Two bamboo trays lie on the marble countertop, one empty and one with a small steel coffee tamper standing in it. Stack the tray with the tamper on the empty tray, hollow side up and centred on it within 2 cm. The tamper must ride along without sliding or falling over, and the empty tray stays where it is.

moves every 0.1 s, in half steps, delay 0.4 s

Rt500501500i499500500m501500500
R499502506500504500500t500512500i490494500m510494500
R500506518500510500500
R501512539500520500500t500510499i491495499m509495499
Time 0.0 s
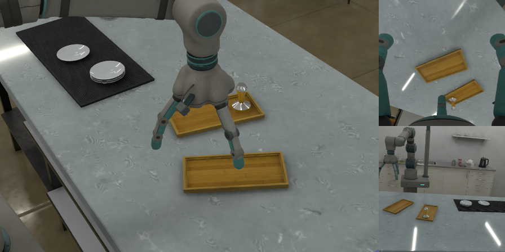C537 R495706510500600500441500580184t500394679i591553679m409553679e394616483

R502518561500532500500t500502501i496498501m504498501
R502524580498544500500t500513503i481489504m519489504
R503530592500552500500t500499500i499500500m501500500
R505532600500554500500t500499498m497502498
R505530601500556500500t500506500i492495500m508495500
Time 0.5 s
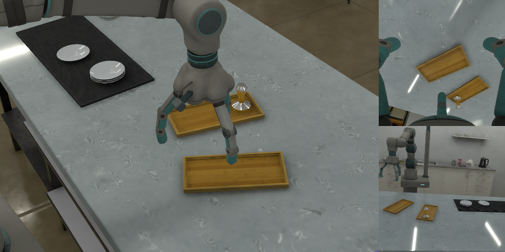C537 R496708517500600500451500587166t500407679i580546679m420546679e395616485

R503532602501556498500t500499499i505502498m495502498
R503530600501556498500
R505532600502556500500i509505498m491505498
R505532601502556500500
R503532600502554500500
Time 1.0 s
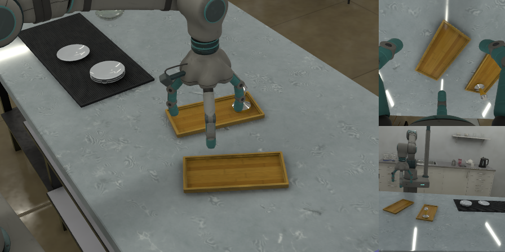C537 R497716543499600498500502600148t500414680i571541681m429541681e403622496

R503532600502554500500
R505532600502556500500
R505530600502556500500
R504530598502554500500
R504530594502552500500
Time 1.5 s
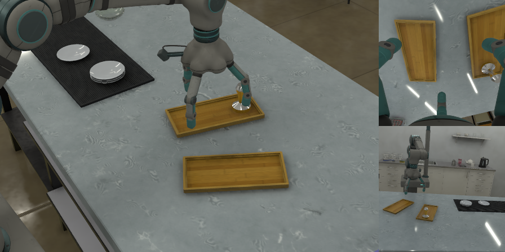C537 R498725572499600498552502586163t500408679i579545679m421545679e411633512

R504528585502546500500
R504522571502538500500
R504516552502530500500
R502510534502518500500
R500504518500510500500
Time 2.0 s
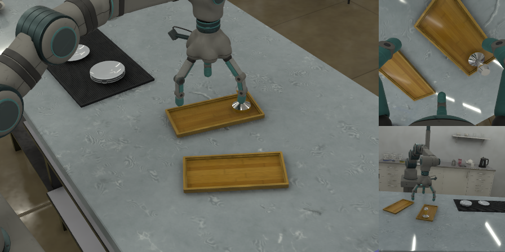C537 R499734599498600499588502548163t500408679i579545679m421545679e418652529

R501500506
hold
hold
hold
R500510500
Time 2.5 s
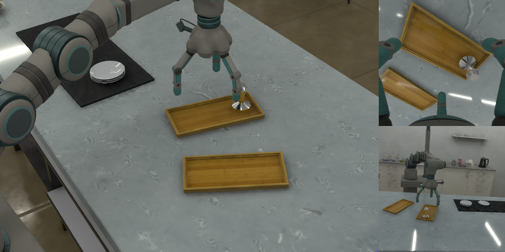C537 R499737610498600499596502529163t500408679i579545679m421545679e421668538

R498526500
R498548500
R499562502
R498568500
R500564500
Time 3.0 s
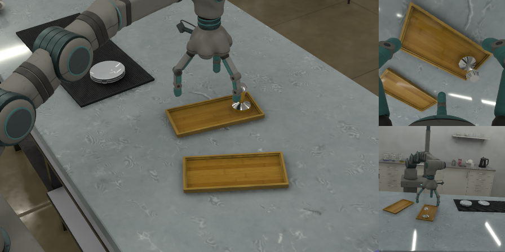C537 R499739610498600499596502529163t500408679i579545679m421545679e421668538

R500552500
R500542498
R500528500
R500516500
R500508500
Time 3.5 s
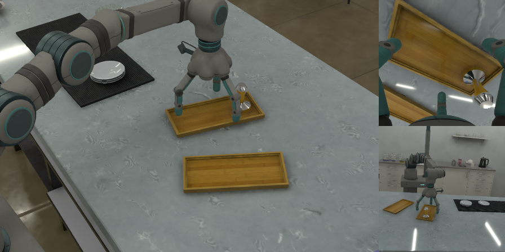C537 R499756610498600499596502529163t500408679i579545679m421545679e422671539

hold
hold
Rt500509500i496498500m505498500
hold
Rt500508501i495497500m505497500
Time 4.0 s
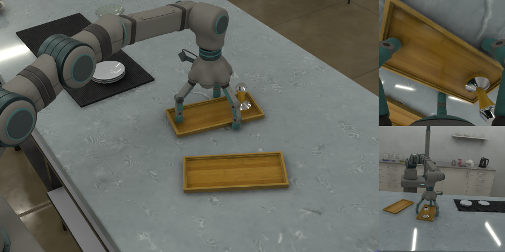C537 R499760610497600499596503529164t500408678i579545679m421545679e422673539

Rt500505501i495497500m505497500
Ri495497500m505497500
Rt500500501i495497500m505497500
Rt500499501i494497501m501499501
Ri494497501
Rt500502501i497499501m503499501
Rt500516501i482490501m520489501
Rt500530500i465480497m537480497
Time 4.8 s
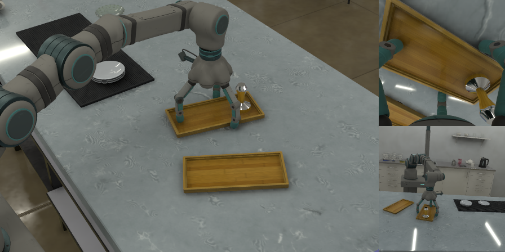C537 R499760610497600499596503529152t500411678i573542678m427542678e422674539

Rt500539498i453473492m548473492
hold
hold
Rt500511500
Rt500506500
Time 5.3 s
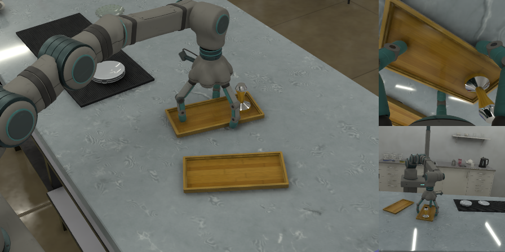C537 R499760610496600499596504529138t500423679i570538679m429538679e423674539

Rt500505500
R498504500
R498496500
R498480500
R499462502
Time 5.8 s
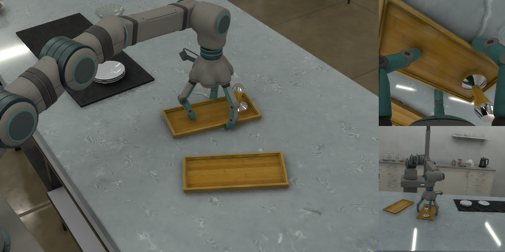C537 R499760610496600499596504529119t500445678i570530679m430530679e423675540

R503452503503500493500
R502456501
R500470500501498496500
hold
hold
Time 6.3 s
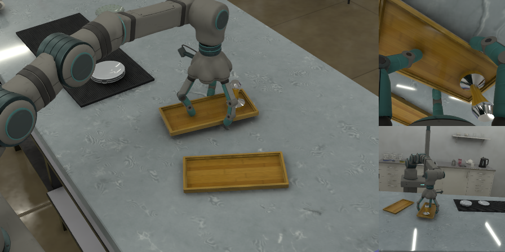C537 R499755610497600499596503529114t500448678i570525679m430525679e422672539

hold
hold
hold
hold
R502494501
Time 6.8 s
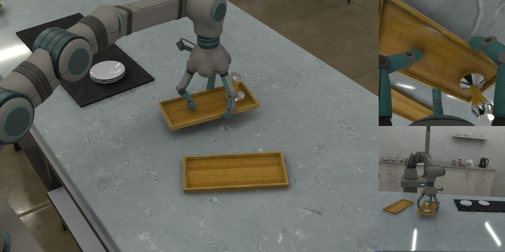C537 R499751610499600500595501530114t500448678i570525679m430525679e421669538

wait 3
R503492493501502498500
R505486485
R508478471500502498500
R511474458500504498500
R515468441502508500500
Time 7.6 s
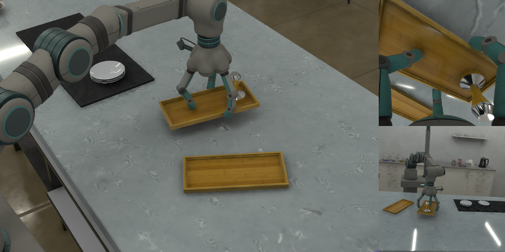C537 R499751610499600500595501530114t500448678i570525679m430525679e421669538

R517466424502510500500
R520470411500512498500
R520478403500514498500
R524490400500514498500
R524498400500514498500
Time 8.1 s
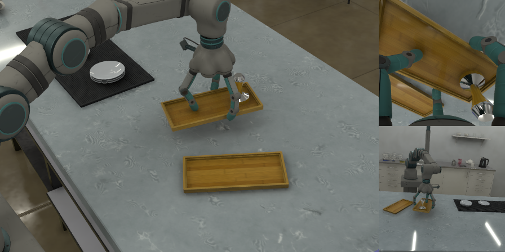C537 R501746600498600500597502526114t500448678i570524679m430525679e421659532

R522512400498514499500
R523518404498514499500
R520524417500510500500
R517524432500508500500
R512522446498506500500
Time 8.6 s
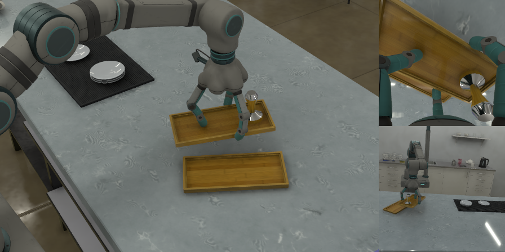C537 R507743573499600501599501513114t500448678i570524679m430525679e420644518

R509518459500504498500
R506510474500502498500
R505504485498502500500
R503500493
hold
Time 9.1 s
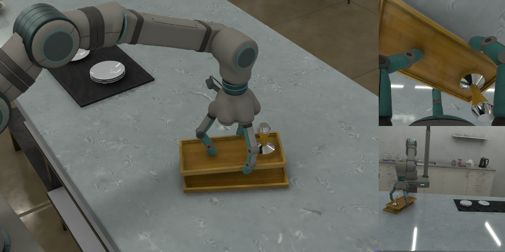C537 R512750551497600501600503504114t500448678i570524679m430525679e423642509

hold
R500504500
R502510500
R501514498500500500500
R502512500
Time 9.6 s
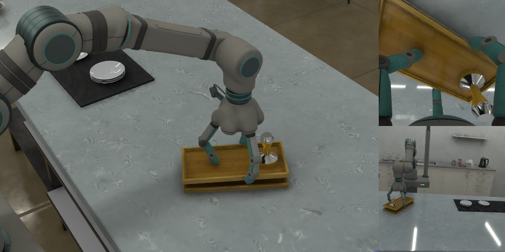C537 R513752547496600500600504502114t500448678i570524679m430525679e424642508

R500510500
R498506500
hold
hold
hold
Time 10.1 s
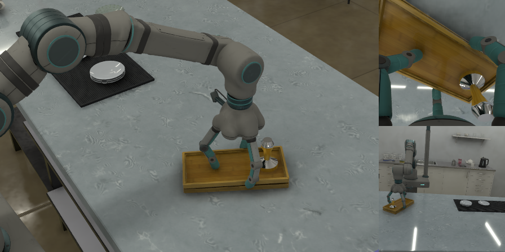C537 R513756547495600500600505502114t500448678i570524679m430525679e426644509

hold
R502498500500500498500t500499501i456487492m544487492
Rt500490503i468494498m532493498
R500496500t500468503i494509503m506509503
Rt500457501i515522501m486522501
R500496500t500459498i519525499m481525499
R500496500t500479497i520522495m480522495
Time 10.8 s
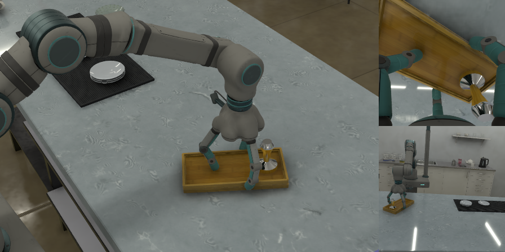C537 R513757547495600500600505502114t500448678i570524679m430524679e426644509

R498490500500500500500i507510497m493510497
R500478500i500503499m500502499
R500458500i497499501m503499501
R500440498t500501500
R500424500
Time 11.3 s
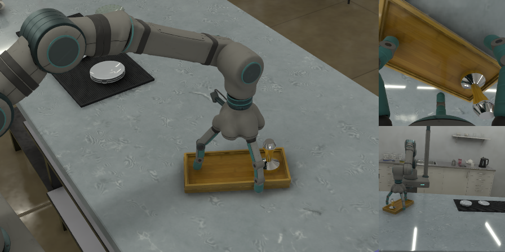C537 R513756547496600500600504502179t500401679i587548679m413548679e426644509

R500416500m501499500
R500422500
R500434500
R500452500
R500472500
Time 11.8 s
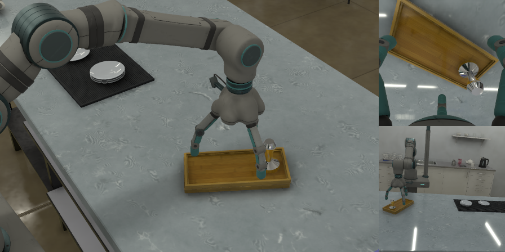C537 R513742547496600500600504502181t500400679i587551679m413551679e423639507

R500488500
hold
hold
hold
hold
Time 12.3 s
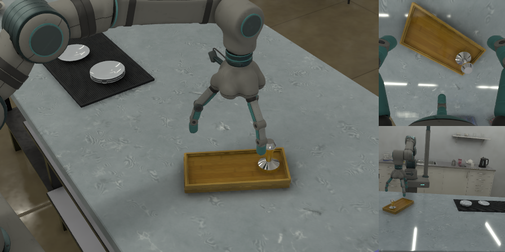C537 R513727547496600500600504502180t500400679i587551679m414550679e420636505

hold
hold
hold
hold
hold
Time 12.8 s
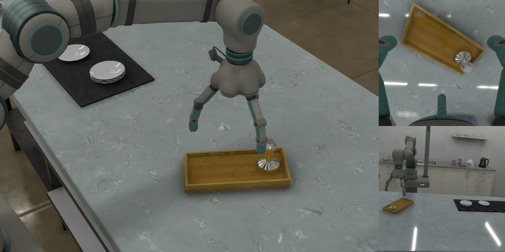C537 R513726547495600500600505502180t500400679i587551679m414550679e420636505

hold
hold
hold
hold
hold
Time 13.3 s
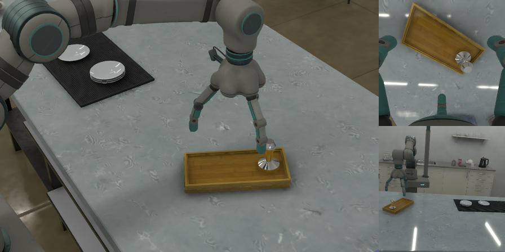C537 R513726547495600500600505502180t500400679i587551679m414550679e420636505

done
